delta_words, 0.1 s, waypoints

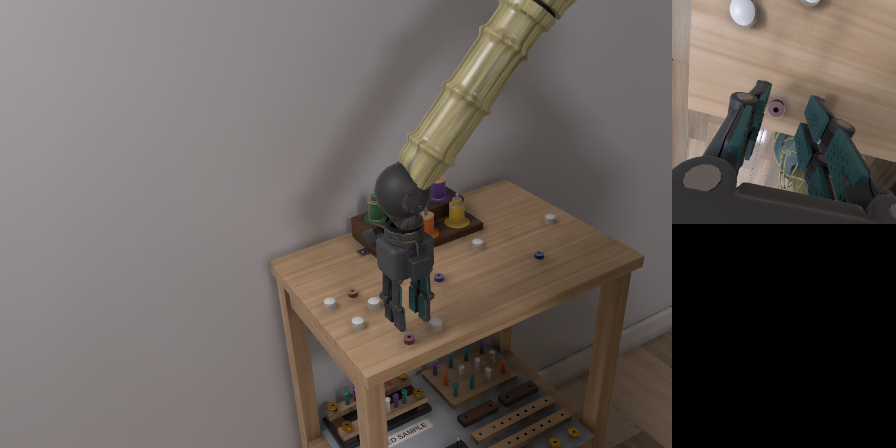R 62 718 925, 0 100 0, 88 0 47, 36. Base. Camera 776, -4 50 86, 100 8 0

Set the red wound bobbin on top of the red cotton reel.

R down 18 near 14 tipaway 0 B500500500
